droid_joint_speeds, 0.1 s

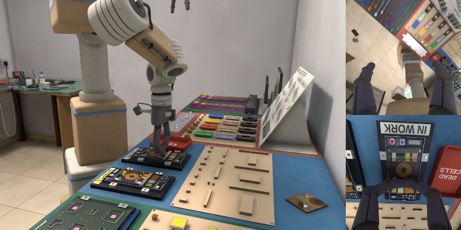R joints -20 47 -26 111 -54 -55 48, 125 -338 827, 0 0 -100, 69 72 0, 0, tips 0 -7 129, 0 4 129. L joints 133 1 -116 81 -73 47 -103, 397 99 1287, 0 0 -100, 0 -100 0, 126, tips 0 75 146, 0 -74 147. Torso joints 685. Base. Camera -168 -1044 1145, 41 88 -26, 91 -42 0

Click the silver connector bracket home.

[0.06, 0.00, -0.01, -0.19, 0.12, 0.11, -0.19, 1.00, 0.000, -0.021, 0.011, 0.000, 0.030, 0.015, 0.00, 0.01, 0.01, 0.01, 0.00, -0.01, 0.01, 0.00, 0.000, 0.000, 0.000, 0.000, 0.000, 0.000, 0.000, 0.000, 0.000, 0.00]
